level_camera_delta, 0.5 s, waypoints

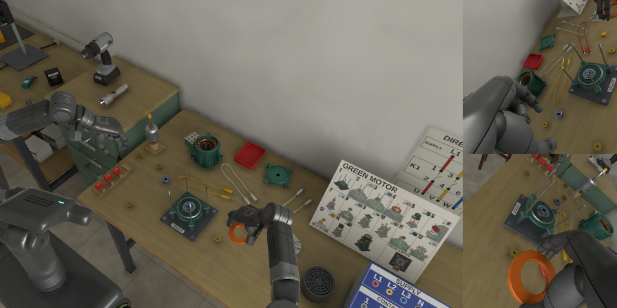R 93 1070 592, 1 100 0, -76 1 65, 77, tips 15 4 124, 23 98 126, 6 94 125, -10 42 57, -22 42 52. L -340 875 780, 0 100 0, -93 0 -36, 24, tips 16 -19 124, 15 -75 125, 6 -43 74, -10 -40 66, -22 -39 59. Base. Camera 1225, 4 75 66, 100 -5 0

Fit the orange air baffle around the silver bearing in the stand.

R365421606500492500485t500507500i500500500m501493500r500500500l500500500 L499500501500500500499t500500500i500500500m500500500r500500500l500500500 B500500500
